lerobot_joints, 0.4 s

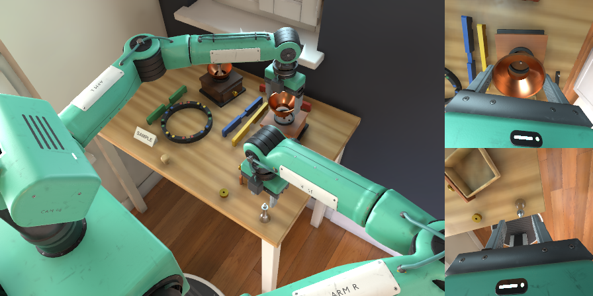R joints 101 35 -101 123 -85 81 -93, 446 -100 120, -1 0 -100, 0 -100 0, 49. L joints 95 12 -96 60 97 -88 48, 731 51 142, 0 -1 -100, 1 -100 1, 90. Torso joints 563. Base. Camera 90 -375 908, 40 47 -79, 67 -74 -9
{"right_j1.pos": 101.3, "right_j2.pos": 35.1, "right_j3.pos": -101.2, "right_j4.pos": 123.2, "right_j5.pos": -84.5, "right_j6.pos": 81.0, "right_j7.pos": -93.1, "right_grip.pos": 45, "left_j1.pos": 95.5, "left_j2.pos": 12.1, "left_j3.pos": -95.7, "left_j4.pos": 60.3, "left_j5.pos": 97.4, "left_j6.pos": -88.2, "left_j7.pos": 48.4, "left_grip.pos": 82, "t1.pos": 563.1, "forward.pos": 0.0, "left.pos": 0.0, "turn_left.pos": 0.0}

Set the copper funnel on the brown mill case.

{"right_j1.pos": 101.3, "right_j2.pos": 35.1, "right_j3.pos": -101.2, "right_j4.pos": 123.2, "right_j5.pos": -84.5, "right_j6.pos": 81.0, "right_j7.pos": -93.1, "right_grip.pos": 45, "left_j1.pos": 94.8, "left_j2.pos": 11.1, "left_j3.pos": -95.7, "left_j4.pos": 58.6, "left_j5.pos": 97.0, "left_j6.pos": -87.9, "left_j7.pos": 47.7, "left_grip.pos": 73, "t1.pos": 563.1, "forward.pos": 0.0, "left.pos": 0.1, "turn_left.pos": 0.0}
